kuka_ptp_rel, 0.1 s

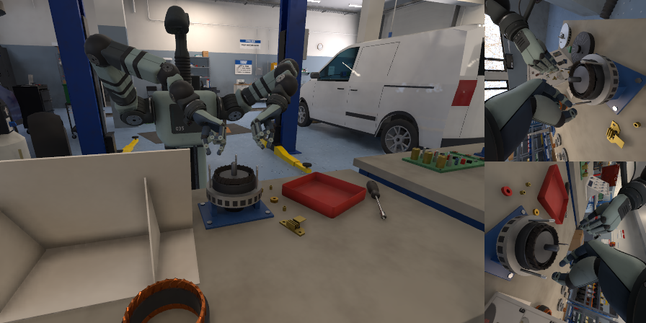R joints 139 14 56 104 31 2 -77, 543 23 190, 55 -17 -82, 30 95 1, 7, tips 13 26 105, 13 53 106, 5 37 63, -8 34 56. L joints 140 43 46 97 26 -32 -114, 561 170 199, 46 1 -89, -3 100 -1, 0, tips 13 -30 103, 14 -47 104, 5 -37 61, -9 -34 54. Torso joints 619. Base. Camera 1184 -107 384, -90 30 -33, 31 95 1

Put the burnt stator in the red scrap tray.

R: GRIP(7.4)
L: PTP_REL {A1 -1.25, A2 -0.70, A3 -0.04, A4 -1.13, A5 -2.06, A6 -1.54, A7 -2.82}
L: GRIP(6.8)
